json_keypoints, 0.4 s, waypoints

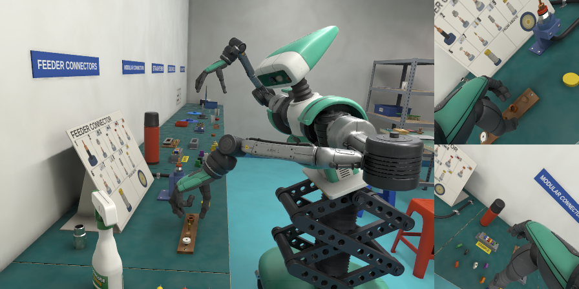R 465 -305 988, 0 1 -100, 100 0 0, 96, tips 15 -12 123, 21 106 124, 4 106 125, -13 107 122, -28 104 102. L 528 302 705, 0 1 -100, -97 25 0, 41, tips 15 -18 125, 23 -75 125, 7 -74 126, -9 -40 66, -21 -39 59. Camera 519 1041 1075, -7 -97 -24, -100 6 5
{"right": {"points": [465.4, -305.6, 1108.3, 406.8, -304.7, 988.6, 522.8, -304.7, 988.0], "thumb": [14.9, -12.0, 123.1], "index": [21.1, 105.6, 124.2], "middle": [3.9, 106.3, 125.3], "ring": [-12.6, 106.7, 121.6], "little": [-28.1, 104.4, 102.2]}, "left": {"points": [528.5, 300.6, 824.9, 498.7, 309.8, 705.1, 557.8, 294.3, 704.8], "thumb": [15.4, -18.4, 124.6], "index": [23.5, -74.7, 125.4], "middle": [6.7, -74.3, 125.7], "ring": [-9.5, -40.5, 65.5], "little": [-21.0, -38.9, 59.5]}}

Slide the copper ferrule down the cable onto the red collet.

{"right": {"points": [465.6, -305.5, 1108.2, 407.0, -304.6, 988.5, 523.0, -304.7, 988.0]}, "left": {"points": [529.1, 300.6, 809.9, 506.4, 307.9, 690.0, 551.3, 296.1, 689.8], "thumb": [15.4, -25.2, 124.6], "index": [23.5, -66.8, 125.4], "middle": [6.7, -65.2, 125.7], "ring": [-9.5, -40.6, 65.1], "little": [-21.1, -39.1, 59.6]}}
